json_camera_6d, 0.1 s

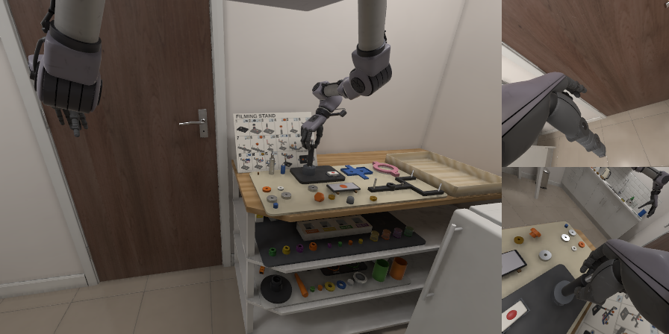R 272 -93 1042, -1 92 38, -85 19 -48, 28, tips 15 25 125, 22 69 125, 5 68 125, -11 40 66, -27 38 60. L -600 -131 818, -1 92 38, 44 35 -83, 96, tips 15 12 123, 26 -105 124, 5 -106 125, -16 -106 122, -40 -102 103. Base. Camera 471, 1 -92 -38
{"right": {"position": [0.272, -0.093, 1.042], "rotation": [0.522, 0.331, -0.786, -0.853, 0.193, -0.485], "gripper": 0.028, "thumb": [0.015, 0.025, 0.125], "index": [0.022, 0.069, 0.125], "middle": [0.005, 0.068, 0.125], "ring": [-0.011, 0.040, 0.066], "little": [-0.027, 0.038, 0.060]}, "left": {"position": [-0.600, -0.131, 0.818], "rotation": [0.896, -0.164, 0.413, 0.444, 0.348, -0.825], "gripper": 0.096, "thumb": [0.015, 0.012, 0.123], "index": [0.026, -0.105, 0.124], "middle": [0.005, -0.106, 0.125], "ring": [-0.016, -0.106, 0.122], "little": [-0.040, -0.102, 0.103]}, "base": [0.000, 0.000, 0.000]}

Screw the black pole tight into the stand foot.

{"right": {"position": [0.272, -0.093, 1.042], "rotation": [0.521, 0.331, -0.787, -0.853, 0.193, -0.484], "gripper": 0.020, "thumb": [0.015, 0.031, 0.125], "index": [0.022, 0.065, 0.125], "middle": [0.005, 0.064, 0.125], "ring": [-0.011, 0.040, 0.066], "little": [-0.027, 0.038, 0.059]}, "left": {"position": [-0.600, -0.131, 0.818], "rotation": [0.896, -0.164, 0.413, 0.444, 0.348, -0.825], "gripper": 0.096, "thumb": [0.015, 0.012, 0.123], "index": [0.026, -0.105, 0.124], "middle": [0.005, -0.106, 0.125], "ring": [-0.016, -0.106, 0.122], "little": [-0.040, -0.102, 0.103]}, "base": [0.000, 0.000, 0.000]}
